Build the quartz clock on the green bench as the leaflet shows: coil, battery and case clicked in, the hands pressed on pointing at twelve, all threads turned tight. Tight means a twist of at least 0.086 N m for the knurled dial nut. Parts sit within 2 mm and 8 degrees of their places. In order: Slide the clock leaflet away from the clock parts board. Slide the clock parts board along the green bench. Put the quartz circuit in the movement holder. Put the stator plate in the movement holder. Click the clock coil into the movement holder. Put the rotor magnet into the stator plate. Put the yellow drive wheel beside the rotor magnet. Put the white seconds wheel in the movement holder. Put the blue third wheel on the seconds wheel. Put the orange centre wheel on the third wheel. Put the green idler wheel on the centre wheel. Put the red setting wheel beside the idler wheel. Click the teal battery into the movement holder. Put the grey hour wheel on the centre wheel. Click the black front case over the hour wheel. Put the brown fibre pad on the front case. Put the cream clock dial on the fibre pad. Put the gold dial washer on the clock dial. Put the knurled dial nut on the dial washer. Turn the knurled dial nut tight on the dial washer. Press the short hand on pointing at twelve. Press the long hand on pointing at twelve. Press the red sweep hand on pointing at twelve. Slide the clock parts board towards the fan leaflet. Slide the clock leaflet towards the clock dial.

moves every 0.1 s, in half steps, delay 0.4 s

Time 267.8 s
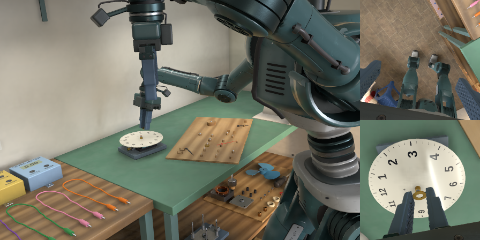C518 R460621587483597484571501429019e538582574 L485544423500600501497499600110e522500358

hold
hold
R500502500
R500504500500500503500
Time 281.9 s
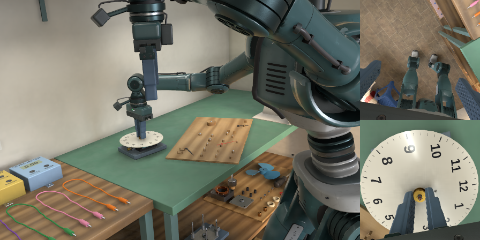C518 R456629585499600499443500582017e531574575 L486544423500600501497499600110e522500358

R500506500500610500500
R499506501499610501500
R499506501499610501500
R499506501500610500500
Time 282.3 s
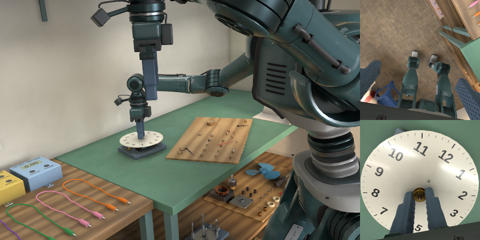C518 R456629585499600500511500599017e531576574 L486544423500600501497499600110e522500358

R499506501500610500500
R500506500500610500500
R500506500500610500500
R500504500500610500500
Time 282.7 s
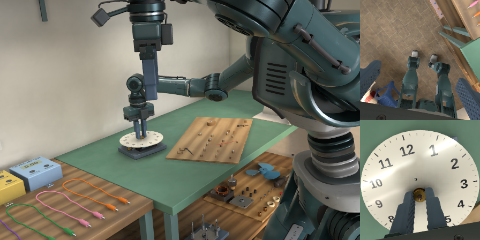C518 R456630585499600499586501551017e530579570 L486544423500600501497499600110e522500358

R501504501500610500500
R501504501500610500500e494510483
R501504501500602500500
R500504500500564500500
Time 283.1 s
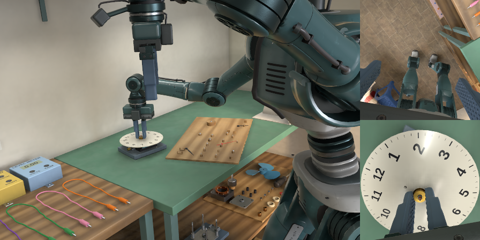C518 R456630585500600499596500472017e528583566 L485544423500600501497499600110e522500358

R500504500500524500500
hold
hold
R501504501499500499510
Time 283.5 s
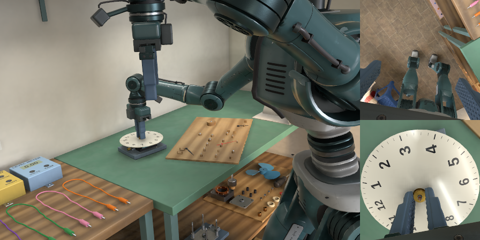C518 R456630585500600499551499414017e526585562 L485544423500600501497499600110e522499358

R501504501499500499507
hold
R500502500
R500500500501476501500
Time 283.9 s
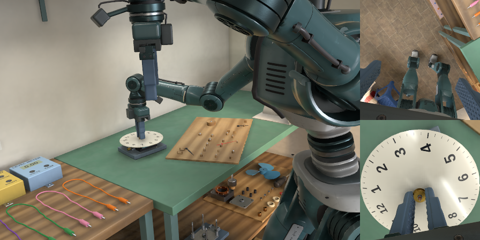C518 R456630585500600499547499412017e526585562 L485544423500600501497499600110e522500358

R500496500501432501500
R500496500500402500500
R500498500500392500500
R500498500499390501500
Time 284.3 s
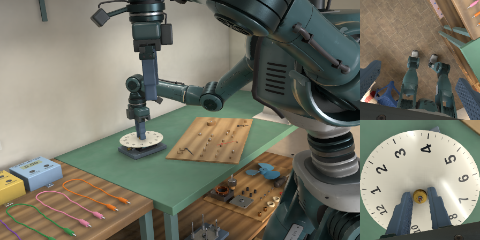C518 R456630585500600498547499412024e526585562 L485544423500600501497499600110e522500358

R500500500500390500500
R500500500500392500500
R500498500500392500500
R500498500500390500500
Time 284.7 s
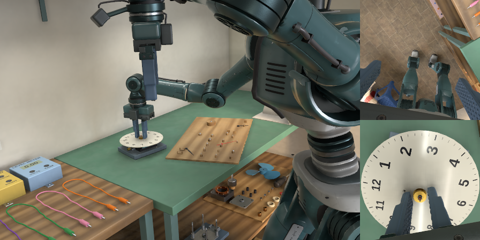C518 R456630585500600499595500468024e528583565 L485544423500600501497499600110e522500358

R500500500500390500500
R500500500500392500500
R500500500500392500500
R499500501500390500500
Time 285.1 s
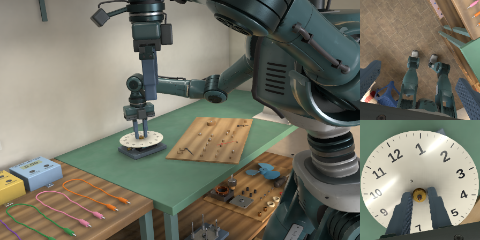C518 R456629585499600500588501547024e529581569 L485544423500600501497499600110e522500358

R500500500499390499500
R500500500500392500500
R500500500500392500500
R500500500500390500500
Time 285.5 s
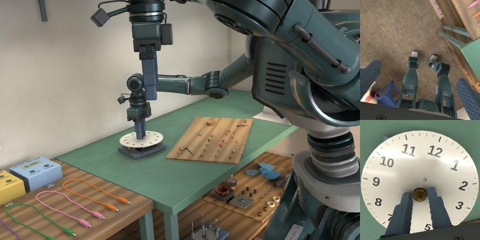C518 R456629585499600499525501597024e530578572 L485544423500600501497499600110e522500358

R500500500500392500500
R500500500500392500500
R500500500500392500500
R500500500500390500500
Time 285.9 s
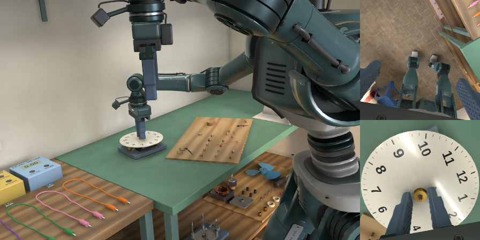C518 R456629585499600499446501584024e531575574 L485544423500600501497499600110e522500358

R500500500500390500500
R500500500500390500500
R500500500500392500500
R500502500500416500489
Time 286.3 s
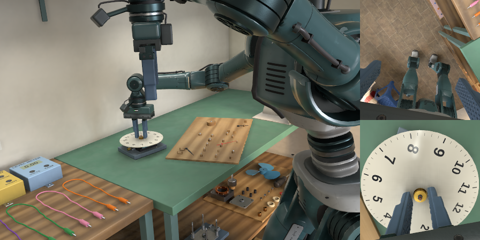C518 R456629585500600499402500518024e531572576 L485544423500600501497499600110e522500358

R499502501500460500500
R500500500499490501500
hold
R500500500500526500500
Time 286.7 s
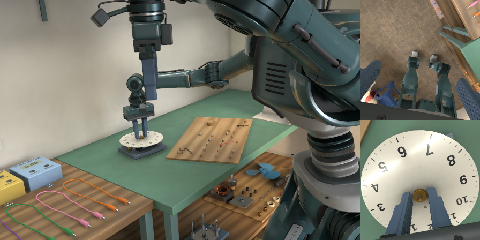C518 R456629585500600499414499448024e531570577 L485544423500600501497499600110e522500358

R500500500500572500500
R500500500500604500500
R500500500500614500500e496504499
R500500500500614500500
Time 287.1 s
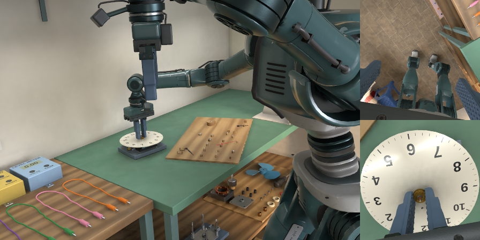C518 R456630585499600499425498433017e531570578 L485544423500600501497499600110e522500358

R500500500500616500500
R500500500500616500500
R500500500499614499500
R500500500499614499500
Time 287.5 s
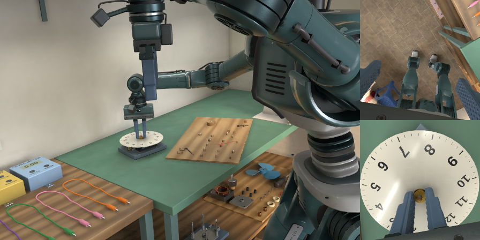C518 R456630585499600499400499506017e531571577 L485544423500600501497499600110e522500358

R500500500500616500500
R500500500500614500500
R500500500500614500500
R500502500500616500500
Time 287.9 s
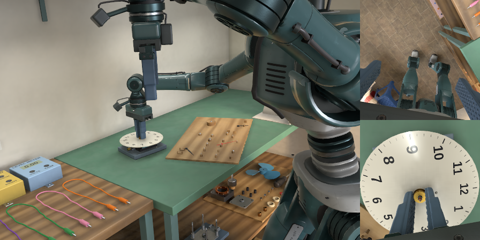C518 R456630585499600499431500573017e531573576 L485544423500600501497499600110e522500358

R500502500500616500500
R500502500500614500500
R500502500500614500500
R500502500500614500500
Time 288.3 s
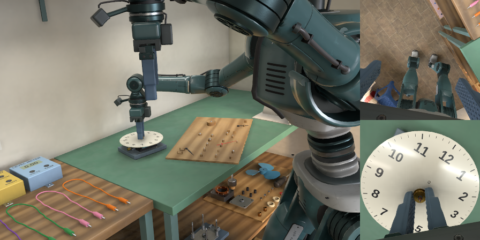C518 R456630585499600499511501599017e530576573 L485544423500600501497499600110e522500358

R500502500500614500500
R500502500500616500500
R500500500500616500500e497512486
R500500500500614500500
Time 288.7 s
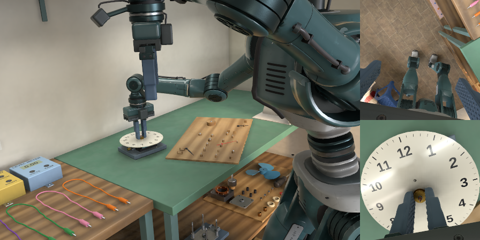C518 R456630585499600499589501546017e529580570 L485544423500600501497499600110e522500358

R500500500500614500500
R500500500500614500500
R500500500500614500500
R500502500500590500500
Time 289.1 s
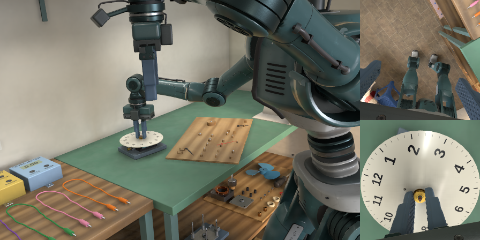C518 R456630585500600499593500462017e528583566 L485544423500600501497499600110e522500358

R500502500500542500500
R500500500500510500500
hold
hold
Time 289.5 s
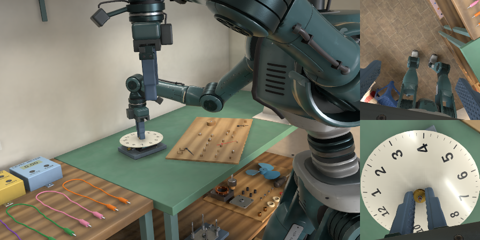C518 R456630585500600499541499409017e526586561 L485544423500600501497499600110e522500358

R500500500500500500510
R500500500500500500507
hold
hold
R500500500500474500500
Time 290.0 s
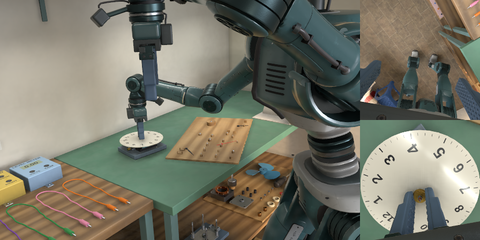C518 R456630585500600499523499403017e526587560 L485544423500600501497499600110e522500358

R500498500500428500500
R500498500500396500500e513484528
R500500500499388501500
R501500501499386501500
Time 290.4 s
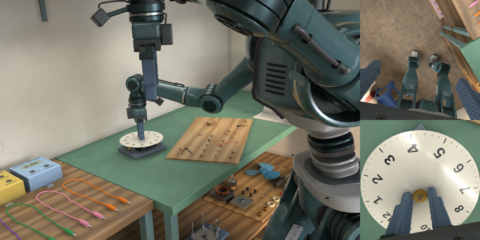C518 R456630585500600499523499403024e526587560 L485544423500600501497499600110e522500358

R500500500500386500500
R500500500500386500500
R500500500500386500500
R500498500500386500500
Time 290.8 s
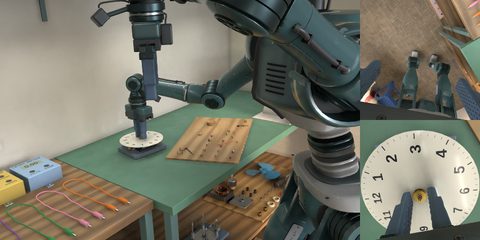C518 R456630585499600499579500439024e528584565 L485544423500600501497499600110e522500358

R499498501500386500500
R500500500500386500500
R500500500500386500500
R500500500500386500500
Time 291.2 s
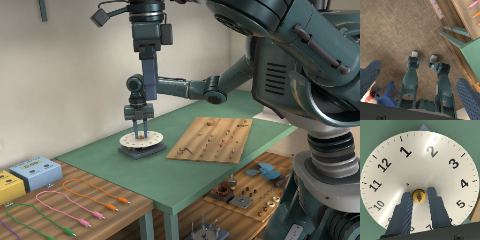C518 R456630585499600499600501509024e529581569 L485544423500600501497499600110e522500358

R500500500499386499500
R499500499500386500500
R500500500500386500500
R500500500500386500500
